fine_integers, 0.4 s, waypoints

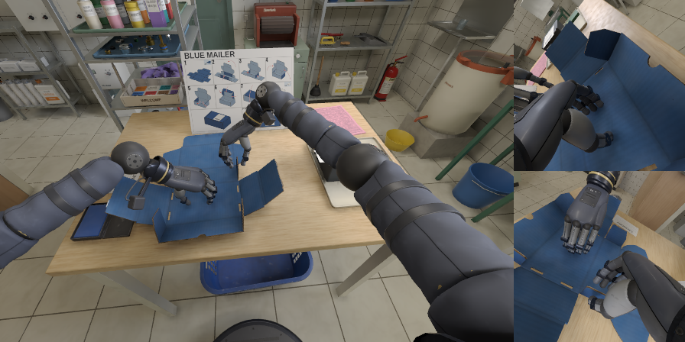R 593 18 64, -23 -1 -97, -6 100 0, 22, tips 15 28 124, 21 65 125, 4 66 126, -13 66 122, -28 68 109. L 490 137 18, 10 0 -100, -6 100 -1, 45, tips 15 -17 124, 21 -77 125, 4 -78 125, -12 -78 122, -28 -80 109. Base. Camera 126 -7 534, 67 -5 -74, -8 -100 0
59273,1844,6429,897,-29108,101,2217,1486,2826,12420,2065,6522,12547,433,6565,12572,-1262,6614,12157,-2753,6766,10920,48975,13746,1793,-941,30414,-54,4534,1510,-1709,12442,2102,-7732,12515,415,-7754,12523,-1234,-7786,12171,-2760,-8010,10904,0,0,0

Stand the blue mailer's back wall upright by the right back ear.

59284,1849,5515,894,-29098,111,2046,1484,3071,12421,2064,6275,12546,434,6269,12571,-1261,6367,12155,-2758,6518,10919,48935,13947,558,-876,30498,69,5018,1504,-1400,12515,2184,-8152,12662,416,-7762,12520,-1236,-7769,12169,-2753,-7995,10905,-1,0,-2
